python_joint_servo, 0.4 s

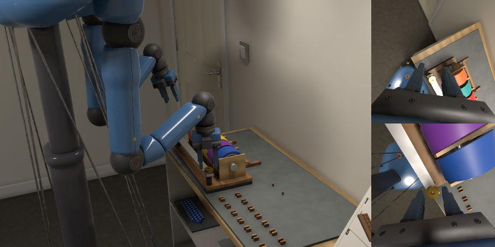R joints -21 -12 124 0 -110 130, 339 -115 116, 4 2 -100, 94 -33 3, 40. L joints 21 -13 143 0 -111 -148, 357 321 222, 32 12 -94, 77 -61 18, 40. Torso joints 801. Base. Camera -152 -1403 814, 29 88 -37, 94 -33 -7
right.servo_j([-0.370, -0.210, 2.170, 0.003, -1.920, 2.276])
right.gripper.move(0.040)
left.servo_j([0.368, -0.226, 2.504, 0.004, -1.929, -2.581])
left.gripper.move(0.040)
torso.move(0.801)
base.move(0.000, 0.000, 0.000)

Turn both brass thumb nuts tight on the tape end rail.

right.servo_j([-0.325, -0.251, 2.391, -0.004, -1.952, 2.133])
left.servo_j([0.367, -0.225, 2.504, 0.004, -1.929, -2.580])
